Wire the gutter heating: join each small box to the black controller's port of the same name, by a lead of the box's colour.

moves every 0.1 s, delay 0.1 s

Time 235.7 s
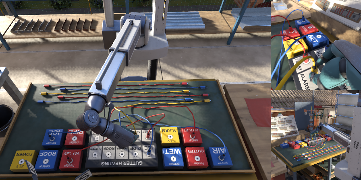C550 R498693348540579547572504431000t514541622i516564622m507533570r492529564l483531556e461655365

R500503499
hold
Rt503520491i503481495
R500501500t503524488i504477493
Rt504527486i505473491
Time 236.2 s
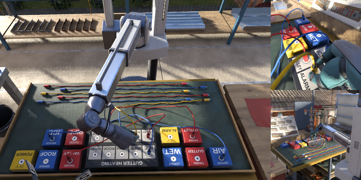C550 R498693347540579547572504431000t516541622i516564622m507533570r492529564l483531556e461656365

Rt504530483i505469488
Rt505533480i507466486
R499501499t505532481
R498502500499500497500t504528485i505472490
R497504500498500494500t503524488i504476492
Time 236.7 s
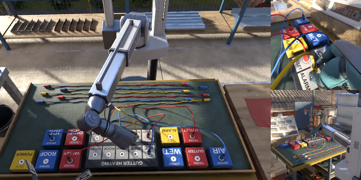C550 R498693348541579547572504431000t516542621i516564622m507533570r492529564l483531556e460657366

R498505500498500496500t502522490i503479494
R499504500497500501500t502520491i503480495
R500503501493500506500t501519491i503482495
R501502501489500511500t501519492
R502501502487501513500t501519492i503483496
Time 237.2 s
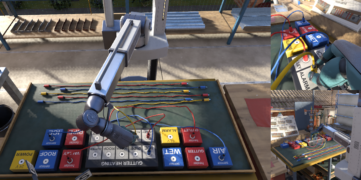C550 R498694348539583539572498431000t517541622i516563622m507533570r492529564l483531556e462655370

R502501502486501514500t500518492i502484496
R501502502486500514500
R501502501487500513500
R500502500491500509500t500518492i502485496
hold
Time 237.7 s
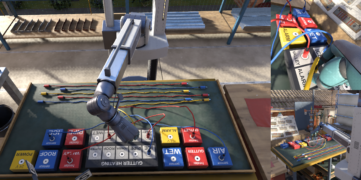C550 R498694348519597517572498431000t517540622i516563622m507533570r492529564l483531556e470649381

hold
R498503496506501498500
R498504495512501496500t502527487i504476492m500500502r500501500l501500502
R498506495508500497500t504538476i507463483
R499507498502499498500t504539475i504462482m500500501r500500499
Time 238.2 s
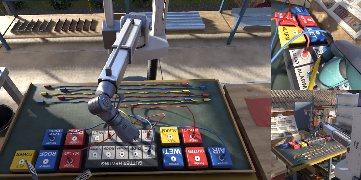C550 R498694348521595525572502431000t518541622i522563623m507533571r492529564l483531557e469650376

R500508499499500498500m500500499
R499510498
R499512498499501499500
R499512499499503499500
R499510500499509500500
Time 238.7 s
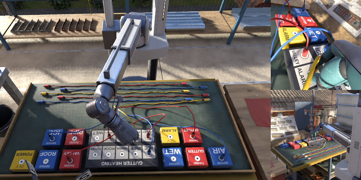C550 R498696348524594523571499430000t518541622i517562622m507533570r492529564l483531557e468652377

R499510500499515500500
R499510500499518500500
R499511500500518500500
R500511500500518501500
R500511500500517501500
